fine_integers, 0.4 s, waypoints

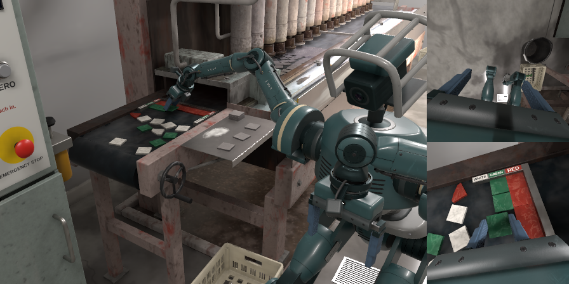R 28 -885 838, 14 -59 -79, -98 -22 0, 47. L 395 132 930, 0 0 -100, 0 -100 0, 110. Base. Camera 955 395 1433, -61 -66 -44, -73 68 -2
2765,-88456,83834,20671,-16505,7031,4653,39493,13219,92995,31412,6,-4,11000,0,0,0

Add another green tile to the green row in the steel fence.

2610,-89254,81691,20641,-16432,6983,4154,39495,13217,92990,31411,10,-9,11000,0,3,0
